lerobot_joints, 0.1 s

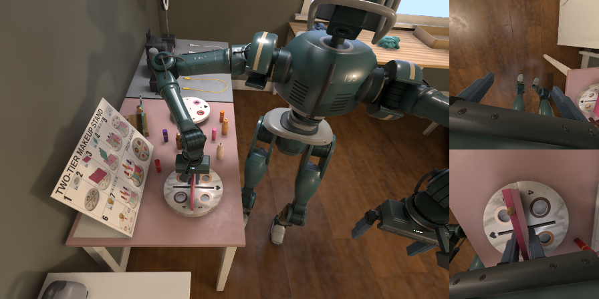R joints 62 73 -83 116 -106 76 26, 366 -333 100, 0 -1 -100, 32 -95 1, 18. L joints 107 37 -98 86 -76 93 -132, 513 189 324, 0 0 -100, 0 -100 0, 110. Torso joints 442. Base. Camera 833 -130 836, -66 -14 -74, -30 95 8
{"right_j1.pos": 62.0, "right_j2.pos": 73.1, "right_j3.pos": -83.3, "right_j4.pos": 115.9, "right_j5.pos": -106.5, "right_j6.pos": 76.1, "right_j7.pos": 25.7, "right_grip.pos": 16, "left_j1.pos": 107.3, "left_j2.pos": 36.8, "left_j3.pos": -98.4, "left_j4.pos": 85.6, "left_j5.pos": -76.5, "left_j6.pos": 93.0, "left_j7.pos": -131.8, "left_grip.pos": 100, "t1.pos": 442.0, "forward.pos": 0.0, "left.pos": 0.0, "turn_left.pos": 0.0}

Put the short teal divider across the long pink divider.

{"right_j1.pos": 65.6, "right_j2.pos": 75.0, "right_j3.pos": -80.0, "right_j4.pos": 118.7, "right_j5.pos": -102.2, "right_j6.pos": 81.6, "right_j7.pos": 25.9, "right_grip.pos": 16, "left_j1.pos": 107.2, "left_j2.pos": 36.8, "left_j3.pos": -98.5, "left_j4.pos": 85.8, "left_j5.pos": -76.5, "left_j6.pos": 92.9, "left_j7.pos": -131.7, "left_grip.pos": 100, "t1.pos": 442.4, "forward.pos": 0.0, "left.pos": 0.1, "turn_left.pos": 0.0}
